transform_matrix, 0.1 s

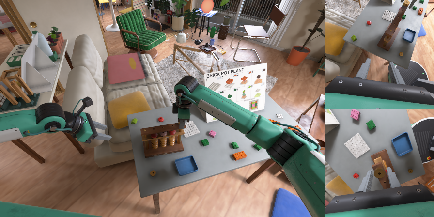R 596 -19 962, 0 0 -100, -100 -9 0, 39. L 469 285 1011, 36 -45 -82, -78 -62 0, 49. Base. Head 7 47. Camera 134 12 1550, 67 8 -73, 12 -99 0
right matrix: 0.088 -0.996 -0.002 0.596 -0.996 -0.088 0.003 -0.019 -0.003 0.001 -1.000 0.962; gripper: 0.039
left matrix: 0.507 -0.782 0.362 0.469 -0.641 -0.623 -0.449 0.285 0.576 -0.004 -0.817 1.011; gripper: 0.049
base: 0.000 0.000 0.000
head: 0.122 0.822

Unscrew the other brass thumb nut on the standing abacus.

right matrix: 0.044 -0.999 0.000 0.596 -0.999 -0.044 0.002 -0.020 -0.002 0.000 -1.000 0.962
head: 0.119 0.823
